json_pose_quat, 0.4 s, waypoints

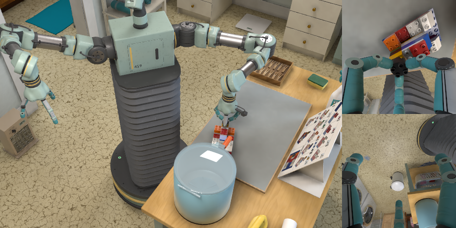R 320 -478 339, 0 0 -100, 0 100 0, 142, tips 0 -82 147, 71 41 147, -71 41 147. L 403 294 114, 2 0 -100, 87 -49 2, 26, tips 0 22 130, 19 -10 131, -18 -10 130. Base. Camera 1474 -262 1426, -66 18 -73, 28 96 -1
{"right": {"position": [0.320, -0.478, 0.339], "rotation": [0.000, -0.001, -1.000, -0.002], "gripper": 0.142, "thumb": [0.000, -0.082, 0.147], "index": [0.071, 0.041, 0.147], "middle": [-0.071, 0.041, 0.147]}, "left": {"position": [0.403, 0.294, 0.114], "rotation": [0.007, 0.862, 0.507, 0.007], "gripper": 0.026, "thumb": [0.000, 0.022, 0.130], "index": [0.019, -0.010, 0.131], "middle": [-0.018, -0.010, 0.130]}, "base": [0.000, 0.000, 0.000]}

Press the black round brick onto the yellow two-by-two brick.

{"right": {"position": [0.322, -0.477, 0.339], "rotation": [0.001, -0.001, -1.000, -0.001]}, "left": {"position": [0.403, 0.294, 0.136], "rotation": [0.005, 0.863, 0.506, 0.005], "gripper": 0.029, "thumb": [0.000, 0.025, 0.131], "index": [0.020, -0.011, 0.131], "middle": [-0.019, -0.011, 0.131]}}
